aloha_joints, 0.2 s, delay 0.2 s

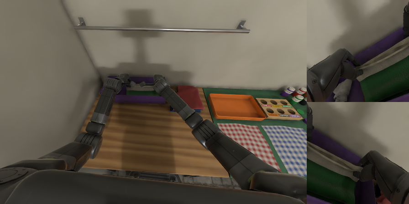R joints 45 -1 -47 68 -7 -55 52, 638 43 876, 33 12 -93, 94 4 34, 2, tips 14 33 125, 21 51 126, 2 49 126, -13 47 121, -28 87 110. L joints 28 14 -10 85 12 -52 14, 632 230 876, 34 -10 -93, -94 -4 -34, 3, tips 15 -32 125, 22 -49 125, 9 -50 126, -12 -47 122, -27 -88 110. Torso joints 334. Base. Head 5 52. Camera 75 8 1417, 60 5 -80, 9 -100 0
[0.486, 0.247, -0.181, 1.488, 0.213, -0.915, 0.240, 0.03, 0.015, -0.032, 0.125, 0.022, -0.049, 0.125, 0.009, -0.050, 0.126, -0.012, -0.047, 0.122, -0.027, -0.088, 0.110, 0.778, -0.023, -0.815, 1.179, -0.124, -0.953, 0.904, 0.02, 0.014, 0.033, 0.125, 0.021, 0.051, 0.126, 0.002, 0.049, 0.126, -0.013, 0.047, 0.121, -0.028, 0.087, 0.110, 0.334, 0.000, 0.000, 0.000, 0.087, 0.906]

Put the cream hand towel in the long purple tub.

[0.541, 0.250, -0.195, 1.445, 0.254, -1.090, 0.236, 0.00, 0.020, -0.071, 0.106, 0.018, -0.028, 0.116, 0.005, -0.038, 0.120, -0.012, -0.047, 0.121, -0.027, -0.089, 0.110, 0.853, -0.020, -0.863, 1.118, 0.080, -1.058, 0.868, 0.00, 0.019, 0.072, 0.107, 0.018, 0.030, 0.115, 0.005, 0.038, 0.120, -0.013, 0.047, 0.121, -0.027, 0.088, 0.110, 0.333, 0.000, 0.000, 0.000, 0.088, 0.905]
